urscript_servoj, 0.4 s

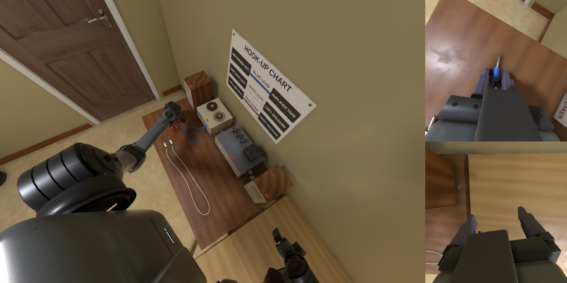R joints -27 -8 7 131 2 -83 -12, 337 -268 141, 34 0 -94, 1 -100 0, 94. L joints -2 26 19 70 9 -71 70, 351 673 18, -6 48 -88, 99 12 0, 30. Torso joints 596. Base. Head 49 66. Camera 199 45 866, 27 31 -91, 75 -66 0
servoj([-0.4776, -0.1364, 0.1173, 2.2915, 0.0266, -1.4560, -0.2133]) # right
rq_move(0) # right
servoj([-0.0360, 0.4492, 0.3288, 1.2273, 0.1587, -1.2328, 1.2157]) # left
rq_move(173) # left
set_torso([0.596])
set_base([0.000, 0.000, 0.0000])
set_head([0.8520, 1.1486])

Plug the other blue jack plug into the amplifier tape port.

rq_move(254) # left
set_base([0.000, 0.000, -0.0001])
set_head([0.8500, 1.1488])
